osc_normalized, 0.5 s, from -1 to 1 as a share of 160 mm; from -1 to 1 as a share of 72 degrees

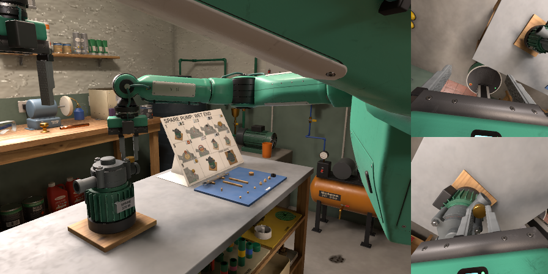R 730 -200 1023, 0 0 -100, -81 -59 0, 25. L 657 193 1224, 0 0 -100, 0 -100 0, 110. Base. Camera 229 518 1265, 33 -92 -21, -94 -34 -1

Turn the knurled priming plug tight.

[-0.002, 0.001, -0.002, 0.001, -0.003, -0.820, 0.72, 0.000, 0.000, 0.000, 0.000, 0.000, 0.000, -1.00, 0.000, 0.000, 0.000]
